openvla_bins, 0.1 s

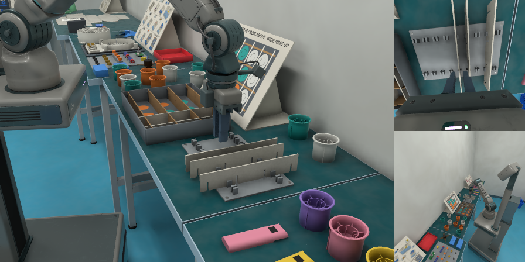R 55 7 891, 1 91 43, 36 39 -84, 18. Base. Camera 1236, -1 -90 -43

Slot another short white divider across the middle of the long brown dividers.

133 127 130 128 128 128 41 128 128 128
